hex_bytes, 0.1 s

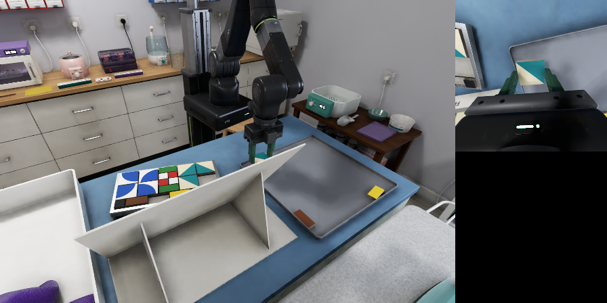R 111 474 632, 0 100 0, 90 0 43, 56. Base. Camera 541, 0 58 81, 100 -1 0

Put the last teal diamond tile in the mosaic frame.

8137817FA8177F9712939800800800
